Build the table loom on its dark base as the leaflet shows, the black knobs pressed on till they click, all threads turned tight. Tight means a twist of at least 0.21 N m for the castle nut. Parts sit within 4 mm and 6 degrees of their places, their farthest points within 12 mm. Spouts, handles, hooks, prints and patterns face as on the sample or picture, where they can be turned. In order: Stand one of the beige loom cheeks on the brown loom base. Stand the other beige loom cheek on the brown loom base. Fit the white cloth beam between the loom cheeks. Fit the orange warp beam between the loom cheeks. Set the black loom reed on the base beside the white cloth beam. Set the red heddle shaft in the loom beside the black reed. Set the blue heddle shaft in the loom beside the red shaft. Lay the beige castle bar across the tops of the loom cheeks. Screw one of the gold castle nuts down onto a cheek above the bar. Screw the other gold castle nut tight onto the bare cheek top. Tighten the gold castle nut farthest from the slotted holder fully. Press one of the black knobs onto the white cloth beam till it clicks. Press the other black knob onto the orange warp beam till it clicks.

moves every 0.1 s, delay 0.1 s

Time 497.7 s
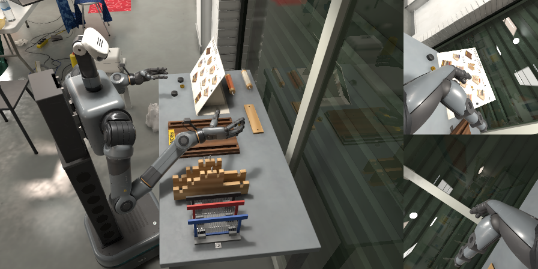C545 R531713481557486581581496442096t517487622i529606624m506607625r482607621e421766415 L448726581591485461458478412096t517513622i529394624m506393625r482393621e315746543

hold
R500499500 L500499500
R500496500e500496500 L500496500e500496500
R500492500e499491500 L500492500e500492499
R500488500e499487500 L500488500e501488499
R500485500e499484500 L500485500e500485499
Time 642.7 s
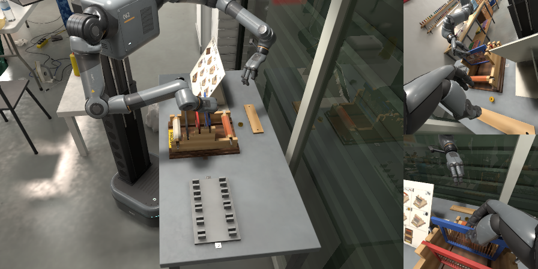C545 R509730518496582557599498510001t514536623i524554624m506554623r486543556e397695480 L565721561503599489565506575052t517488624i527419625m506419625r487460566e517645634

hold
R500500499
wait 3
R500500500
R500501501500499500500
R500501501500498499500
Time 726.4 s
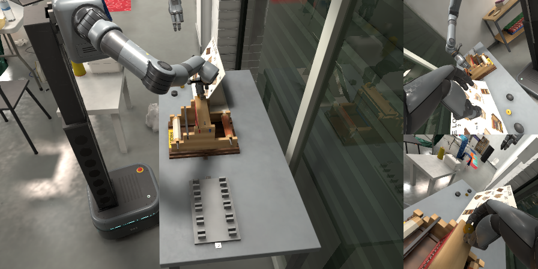C545 R501731542500600499490501599018t516530623i525565625m506562623r486542556e466643450 L470685640510599496478506597052t517488624i527419625m506419625r487460566e375629668

R496499501501540500500t504514496i499491497m500496498e462539485
R496499501501541499500t503510497i499493498m500498499
R497499501500545499500t503508498i499494498
R498499501500551499500t503510498i499491498
R498499501500554499500t504515496i499488497m500494498
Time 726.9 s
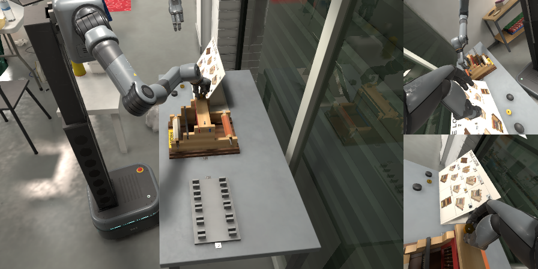C545 R500731542498600500563501578019t516530623i525566625m506564623r486542556e446663445 L470685639510599496478506597052t517488624i527419625m506419625r487460566e375629668

R499499501499555499500t504519494i499487496m500492497e470546539
R500499501499555499500
R500499501499555499500t503516495i499488496m500494498
R501499501499555499500t503515496i499489497m500496499e491524560
R501499502499555500500t503515496i499490497
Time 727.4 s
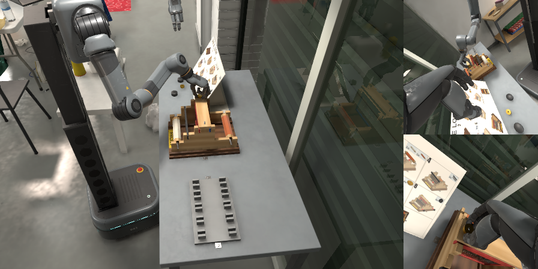C545 R500731542499600500599501486018t517529623i525565625m506562623r486542556e431687467 L470685640510599496478506597052t517488624i527419625m506419625r487460566e375629668

R501499502499549500500t503515496
R501500501499538500500t503513497i499492498m500497499e506502541
R501499501499523499500t502506498i500496499m500499499
R501499500499507499500t501500500i500501500m500499500
R501499500500498500500t501499500m500501500
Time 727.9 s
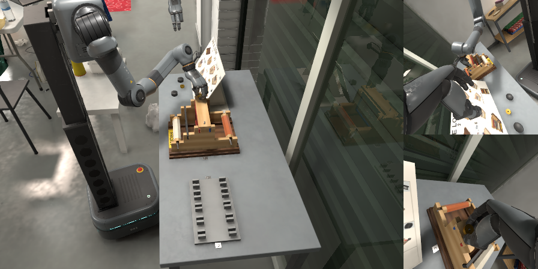C545 R500730543499600500561501421019t515528623i525565625m506563624r486542556e431691491 L470685640511599496478506597052t517488624i527419625m506419625r487460566e375629668

R501499500500496500500t501499500i500502500
R500499500500490500500t501499500i500502500m500502500
R500500500500481500500t501497500i500503500m500503500
R500500500500470500500t501497500i500503500m500503500e503495464
R500499499500459500500m500503500r500499502
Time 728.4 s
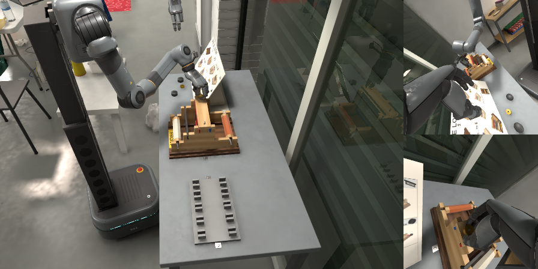C545 R500730543500600500570500429024t516526623i525567625m506565624r486542556e431691486 L470685640510599496478506597052t517488624i527419625m506419625r487460566e375629668

R499499499500453500500
R499500499501452500500r500499503e507480448
R499500499501452500500m500501501r500499505
R500499500501452500500t500501500m500502501r500499506
R500499501501459500500r500499506e517469465
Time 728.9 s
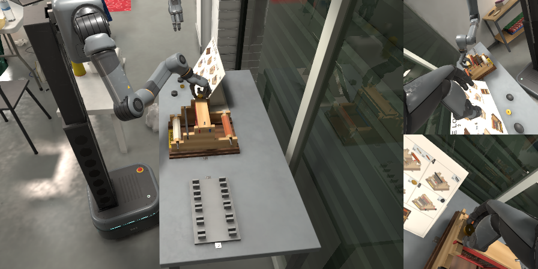C545 R500730542499600499599501511030t516523623i526570625m506568624r487541560e434682459 L470685640511599496478506597052t517488624i527419625m506419625r487460566e375629668

R500499500501470500500
R500499500501481500500r500500502
R501500500500490500500r500500501
R500500500500496500500r500500501
hold
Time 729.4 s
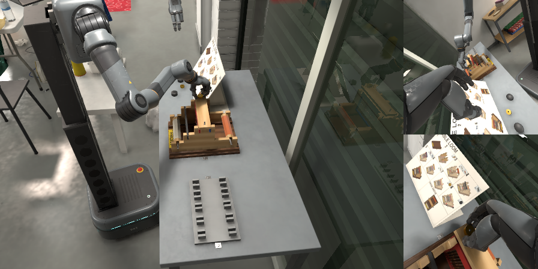C545 R500730542500600500581500558030t516524623i526570625m506570625r487540566e441670448 L470685640510599496478506597052t517488624i527419625m506419625r487460566e375629668

hold
Ri500499500m500499500
R501500499t501504499i500497499m500498499
R501500498t502517496i499491498m500492497r500500498
R500501498t500504500i500495500m500495500r500500501
Rt500496501i500502501r500500501
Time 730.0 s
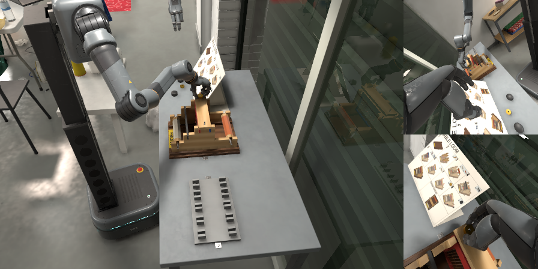C545 R500730542500600500581500559021t517529623i525566624m506566623r487540566e441670447 L470685640510599496478506597052t517488624i527419625m506419625r487460566e375629668

Rt501512497i500495499m500496499r500501500
R501501499500502501500t504533486i499484494m500487493r500500497
R500501499500509501500t505539482i498481493m500483491
R501500499500518500500r500500497
R501500500500528500500t505538481i498481493m500482492r500500497
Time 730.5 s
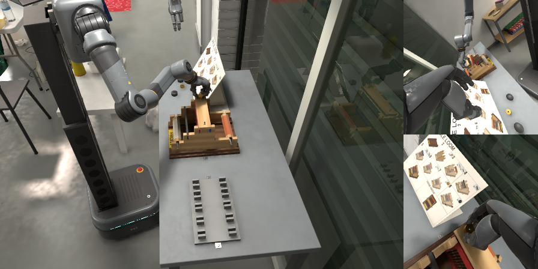C545 R500731542499600500586501551018t517531622i525565624m506565623r487540564e440671448 L470685640510599496478506597052t517488624i527419625m506419625r487460566e375629668

R501500500500535500500t507540479i498479492m500480491r500500497
R501500499499538500500t509544474i498477490m500478489r500500497e488525533
R502501499499537500500r500500497
R502500499499531500500t512542476i498479491m500479489
R501500498499523500500t514540479i499482493m500480490r500501498
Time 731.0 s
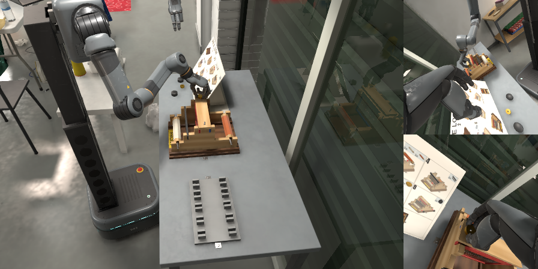C545 R500731543499600501599501489016t510532622i525563623m506565623r487540559e433684463 L469685640511599496478506597052t517488624i527419625m506419625r487460566e375629668

R501500497500513500500t514536482i499484494m500481491r500501498
Rt514533484i499485494m500483492
Rt514531486i499487495m500485493r500501499
Rt513530487i499488496m500486494
R500500497499502500500t511529488r500501499
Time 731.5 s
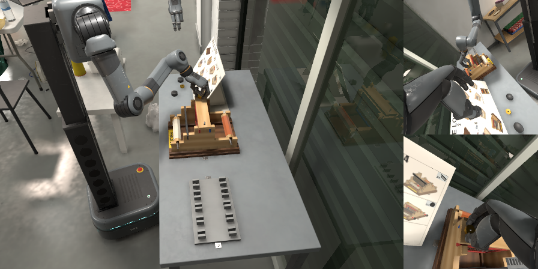C545 R500730543500600501596501473017t514531622i525563623m506565623r487542557e431688470 L470685640511599496478506597052t517488624i527419625m506419625r487460566e375629668

R500500497499509500500t509531487i499487496
R501501498500517501500t509533485i499485495m500484493
R501501498500520501500t509535483i499484494e501505521
R500501497500519500500m500483492
R500501497500513500500t509537482i499483494
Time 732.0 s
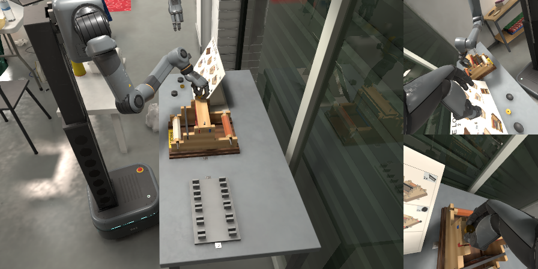C545 R500730543500600500587501451017t516531622i525564624m506565623r486542556e431689477 L470685640511599496478506597052t517488624i527419625m506419625r487460566e375629668

Rt510537481m500482491
hold
hold
R500500496499499501500t506520493i499491497m500490496
R500500496499496501500t499500500i500499500m500499500
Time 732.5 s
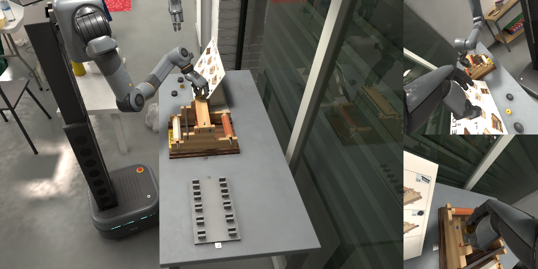C545 R500730543500600501583500445017t515531622i525563624m506565623r486542556e431690480 L470685640510599496478506597052t517488624i527419625m506419625r487460566e375629668

R499499497500494500500t500499500i500501500m500501500
R499499497500493500500t500499500i500502500m500502500
R499499497500493500500i500502500m500502500
R499499499500494500500t500499499i500502500m500503500
Rt501494500i501507500m500506500r500499504
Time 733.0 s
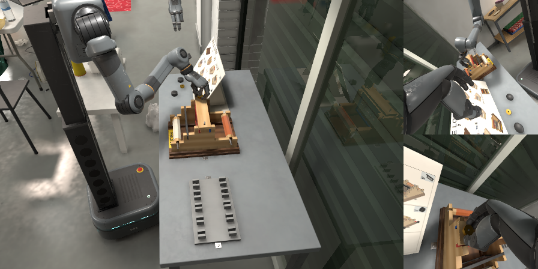C545 R500730542500600500589500454024t515527623i525567624m506567624r486542556e431689477 L470685640511599496478506597052t517488624i527419625m506419625r487460566e375629668

R500500501500498501500t502493500i501508500m500504500r500498506 L500500501
Rt502495501i500505501m500503501r500498508
Ri500500501
R500499500r500500504
R500493500t500501500i500499500
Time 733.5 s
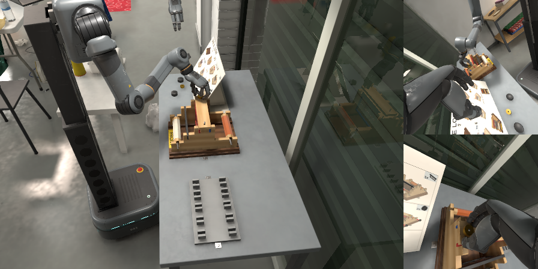C545 R500730542499600500590501456036t516520623i526573625m506572624r487540565e431689476 L470685640510599496478506597052t517488624i527419625m506419625r487460566e375629668

R500485500
R500476500r500500501
R500472499e507497500
R500481499 L500500499
hold
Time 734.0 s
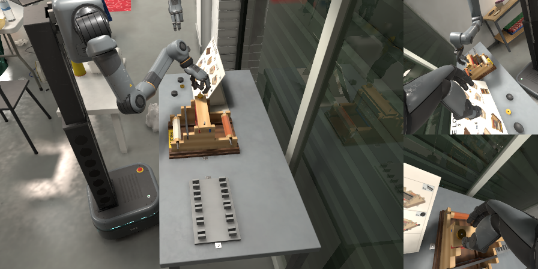C545 R500719542499600500590501457035t517521623i526573625m506572625r487540567e433689476 L470685640511599496478506597052t517488624i527419625m506419625r487460566e375629668

hold
R500500500
B500500501
B500500510
B500500527
R499500501 L499500501 B500500546
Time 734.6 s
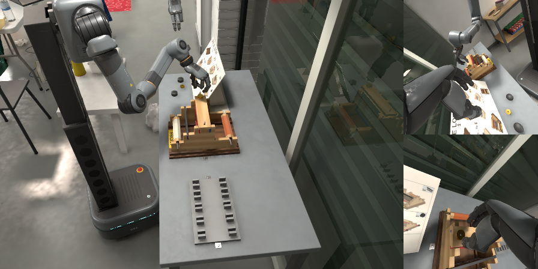C545 R500719543499600500590501457035t517521623i526573625m506572625r487540567e434688477 L469685640510599496477506597052t517488624i527419625m506419625r487460566e374629668

R499499503 L498500503 B500500559
L497500503 B500500563
B500500560
B499500551
B499500537
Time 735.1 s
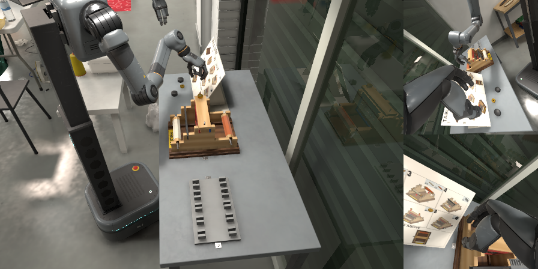C545 R496719571499600499597501477035t517521623i526573625m506572625r487540567e445688491 L445685659511599498457506590052t517488624i527419625m506419625r487460566e346629665

R501501497 B499500519
L502499498
R501500498 L503500499
R501500499
hold
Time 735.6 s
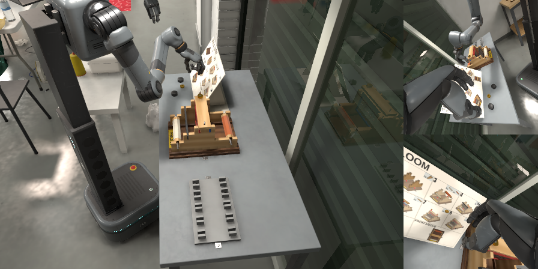C545 R493719579499600500599501484035t517521623i526573625m506572625r487540567e448688497 L436685663511599499451506587052t517488624i527419625m506419625r487460566e337629663

hold
Rt500499500m500501500
Rt500496500i500504500m500505500
hold
Rm500503500
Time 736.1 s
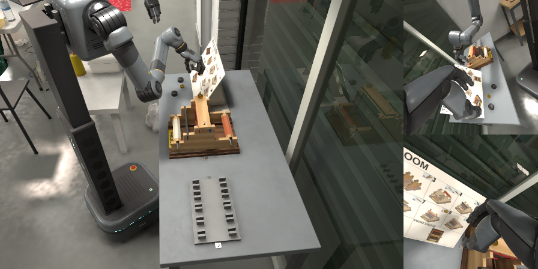C545 R493719579499600500599501484036t516521623i526573625m506573625r487540567e448688496 L436685663511599499451506587052t517488624i527419625m506419625r487460566e338629663

hold
hold
hold
R499502502499498501500
R498507506498494503500
R497513512497489505500e500501506
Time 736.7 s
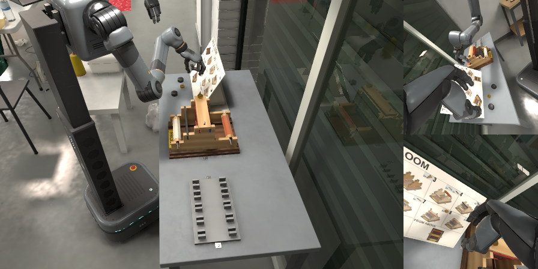C545 R493719579499600499599501485043t516517623i526577625m506577625r487540567e448688496 L436685663511599499451506587052t517488624i527419625m506419625r487460566e337629663

R495520518496483507500e499501509
R493525524495477509500e501500512
R490529528495473510500e501500514
R487531530497469510500e501500516
R484533532498465511500e501500517
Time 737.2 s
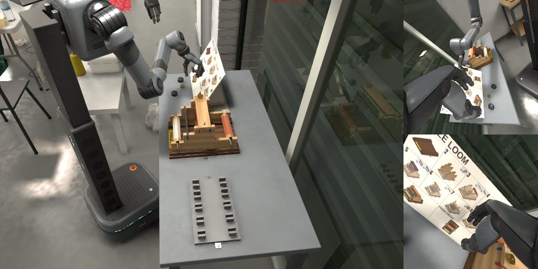C545 R489731589486598488597516520043t516517623i526577625m506577625r487540567e449688503 L436685663511599499451506587052t517488624i527419625m506419625r487460566e337629663

R483534534500463510500e501499520
R482533535502463509500e501498521
R482531534505463507500e501497521
R483528533508465505500e500497521
R484525532510467503500e499497521
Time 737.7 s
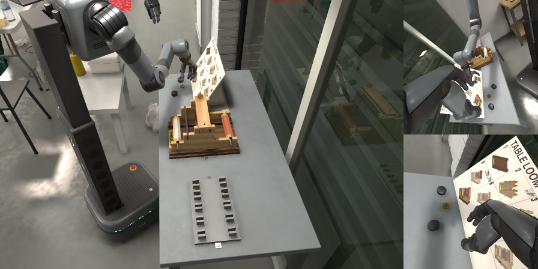C545 R480749607482595476558530576043t516517623i526577625m506577625r487540567e449687514 L436685663511599499451506587052t517488624i527419625m506419625r487460566e337629663

R485522531511470501500e499496520
R488519528512474499500e499496519
R491516525512478497500e499496517
R493513522511482496500e499496515
R496510518510486496500e499496512
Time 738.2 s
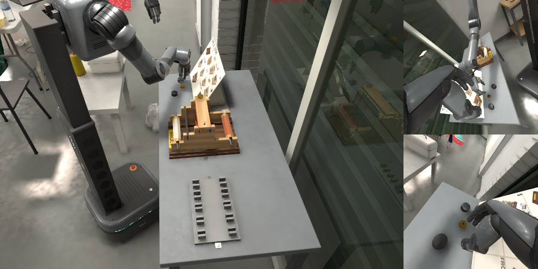C545 R473761624492599487509514599043t516517623i526577625m506577625r487540567e449685525 L436685663511599499451506587052t517488624i527419625m506419625r487460566e337629663

R498507514508489496500e499497509
R498505510506493497500e498498507
R499503506504496498500
R500501502502498499500
hold
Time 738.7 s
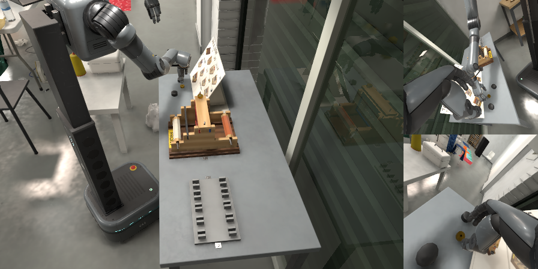C545 R472765632500600499491501600043t516517623i526577625m506577625r487540567e449683531 L436685663511599499451506587052t517488624i527419625m506419625r487460566e337629663

hold
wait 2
R501500499
hold
hold
Ri500499500m500499500
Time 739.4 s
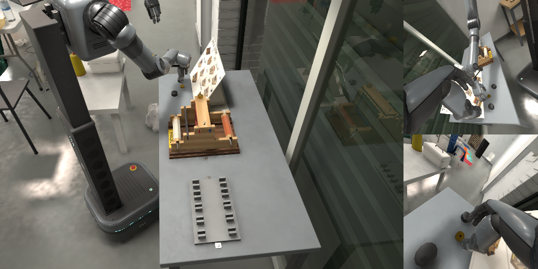C545 R472765632500600500490500600043t516517623i526577625m506577625r487540567e449683530 L436685663511599499451506587052t517488624i527419625m506419625r487460566e337629663

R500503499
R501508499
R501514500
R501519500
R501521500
